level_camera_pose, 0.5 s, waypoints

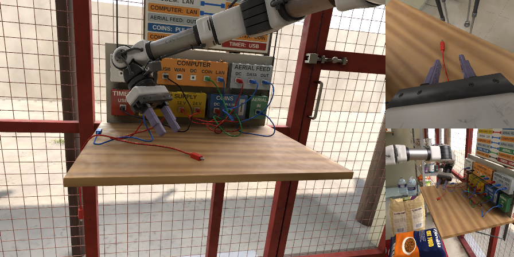R -50 166 599, 56 71 -41, -58 -1 -81, 44. Base. Camera 231, 2 26 97, 100 -7 0
R487542400556571459442499419044 B500500500

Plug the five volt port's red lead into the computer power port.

R504550394558572462445500416028
